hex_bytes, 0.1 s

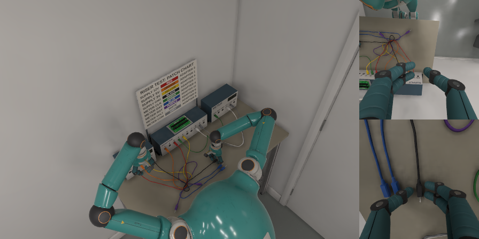R 114 1439 967, 2 100 2, -59 -1 81, 21, tips 0 -20 145, 12 19 146, -12 18 146. L -245 1084 687, -4 100 4, -78 0 -62, 16, tips 0 17 145, 12 -16 146, -12 -17 147. Base. Camera 2305, -6 74 68, 100 8 0

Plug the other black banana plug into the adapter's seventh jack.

8017FF7E4800800800F2C8008147FE800800800800800800800800800800800800DEC800800800800800800800800800800800800
